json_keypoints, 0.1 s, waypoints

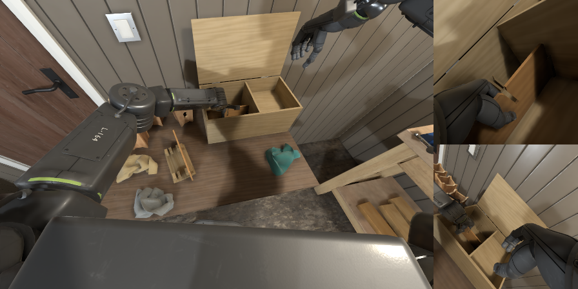R 544 -206 401, 0 0 -100, 92 40 0, 30, tips 13 18 104, 17 61 105, 4 61 105, -11 61 102, -23 63 92. L 652 -2 65, -2 -5 -100, -100 3 2, 6, tips 15 -29 105, 17 -48 107, 3 -46 105, -10 -43 102, -23 -43 91. Base. Head 3 57. Camera 125 2 611, 53 3 -84, 5 -100 0
{"right": {"points": [543.4, -206.6, 521.4, 520.5, -216.3, 401.3, 566.8, -196.3, 401.5], "thumb": [12.6, 17.9, 104.5], "index": [17.3, 60.8, 105.0], "middle": [3.7, 61.2, 105.2], "ring": [-10.9, 61.2, 102.4], "little": [-23.4, 63.1, 91.6]}, "left": {"points": [655.4, 4.1, 184.7, 639.6, -1.1, 65.2, 665.1, -1.9, 64.6], "thumb": [15.3, -28.6, 104.6], "index": [17.1, -47.5, 106.8], "middle": [3.3, -45.9, 105.3], "ring": [-10.0, -43.0, 101.6], "little": [-23.1, -43.1, 91.4]}, "base": [0.0, 0.0, 0.000], "head": [0.051, 1.002]}

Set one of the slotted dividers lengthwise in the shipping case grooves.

{"right": {"points": [542.4, -207.1, 521.5, 520.3, -216.0, 401.2, 566.6, -196.6, 401.7], "thumb": [12.6, 18.2, 104.4], "index": [18.3, 60.9, 105.0], "ring": [-10.8, 60.8, 102.3], "little": [-24.3, 63.5, 91.8]}, "left": {"points": [653.6, 2.8, 185.9, 637.3, -1.7, 66.2, 666.6, -2.8, 65.9], "thumb": [15.3, -24.7, 104.6], "index": [16.6, -51.4, 106.8], "middle": [3.3, -50.3, 105.3], "ring": [-10.0, -47.0, 101.6], "little": [-23.2, -46.1, 91.4]}, "head": [0.051, 0.997]}
